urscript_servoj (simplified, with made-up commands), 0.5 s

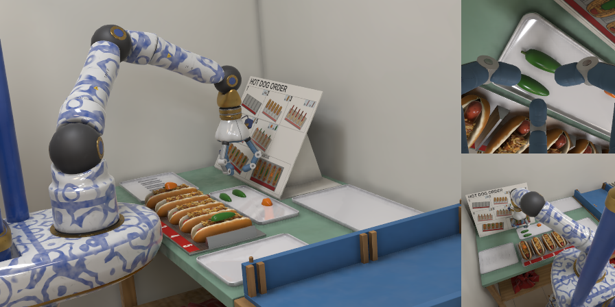R joints -59 53 -52 88 44 62 82, 529 222 63, -1 -2 -100, 6 -100 2, 35, tips 0 -26 133, 22 13 132, -22 13 133. Torso joints 547. Base. Camera -301 -1544 609, 41 88 -24, 89 -44 -9
servoj([-1.0229, 0.9198, -0.9122, 1.5431, 0.7754, 1.0854, 1.4342])
rq_move(192)
set_thumb([0.000, -0.026, 0.133])
set_index([0.022, 0.013, 0.132])
set_middle([-0.022, 0.013, 0.133])
set_torso([0.547])
set_base([0.000, 0.000, 0.0000])

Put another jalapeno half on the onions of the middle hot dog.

servoj([-1.0182, 0.9256, -0.8990, 1.5599, 0.7896, 1.0570, 1.4207])
rq_move(191)
set_thumb([0.000, -0.026, 0.132])
set_index([0.022, 0.012, 0.133])
set_middle([-0.022, 0.012, 0.132])
